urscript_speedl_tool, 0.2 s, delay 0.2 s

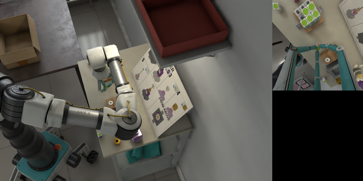R -173 1315 756, 4 100 6, 69 1 -72, 12, tips 0 -10 198, 12 5 199, -14 6 199. Camera 1389, -1 87 49, 100 1 0

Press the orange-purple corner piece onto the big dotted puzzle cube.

speedl(in_tool([0.152, -0.190, -0.019, 0.13, 0.19, 0.48]), a=5)
rq_move(255)
set_thumb([0.000, 0.000, 0.000])
set_index([0.000, 0.000, 0.000])
set_middle([0.000, 0.000, 0.000])
